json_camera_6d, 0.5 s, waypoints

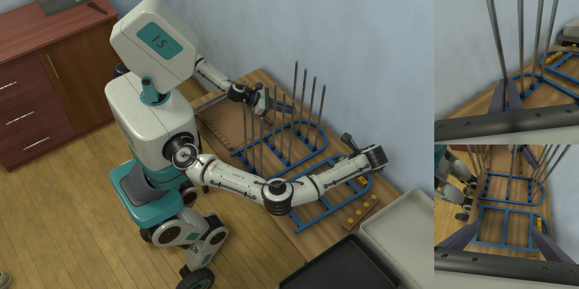R 394 82 1481, -21 17 96, 86 -43 27, 128. L 319 -146 1829, 93 25 25, -4 78 -62, 8. Base. Camera 2189, -8 -63 -78
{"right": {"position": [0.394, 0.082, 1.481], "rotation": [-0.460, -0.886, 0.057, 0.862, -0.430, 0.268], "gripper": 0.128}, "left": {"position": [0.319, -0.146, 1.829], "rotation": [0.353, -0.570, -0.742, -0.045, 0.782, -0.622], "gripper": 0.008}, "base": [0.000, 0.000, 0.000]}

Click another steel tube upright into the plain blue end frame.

{"right": {"position": [0.394, 0.081, 1.481], "rotation": [-0.459, -0.887, 0.057, 0.862, -0.429, 0.269], "gripper": 0.128}, "left": {"position": [0.319, -0.146, 1.829], "rotation": [0.353, -0.570, -0.742, -0.045, 0.782, -0.622], "gripper": 0.023}, "base": [0.000, 0.000, 0.000]}
